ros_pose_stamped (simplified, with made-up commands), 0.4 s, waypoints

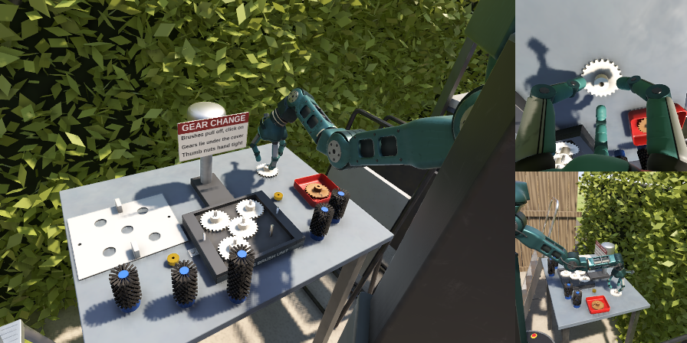R 490 418 52, 0 0 -100, 3 -100 0, 54, tips 0 -35 153, 31 18 152, -31 18 152. Base. Camera -390 206 624, 79 22 -57, 33 -94 10
pose: {position: {x: 0.4902, y: 0.4180, z: 0.0520}, orientation: {x: 1.000, y: 0.014, z: 0.002, w: 0.001}}
gripper: {position: 0.0541}
thumb: {thumb_x: 0.0000, thumb_y: -0.0352, thumb_z: 0.1528}
index: {index_x: 0.0307, index_y: 0.0177, index_z: 0.1520}
middle: {middle_x: -0.0307, middle_y: 0.0177, middle_z: 0.1520}
base: {forward: 0.0000, left: 0.0000, turn_left: 0.000}

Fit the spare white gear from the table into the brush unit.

pose: {position: {x: 0.4940, y: 0.4194, z: 0.0320}, orientation: {x: 1.000, y: 0.014, z: 0.002, w: 0.001}}
gripper: {position: 0.0399}
thumb: {thumb_x: 0.0000, thumb_y: -0.0257, thumb_z: 0.1528}
index: {index_x: 0.0245, index_y: 0.0140, index_z: 0.1527}
middle: {middle_x: -0.0245, middle_y: 0.0140, middle_z: 0.1527}
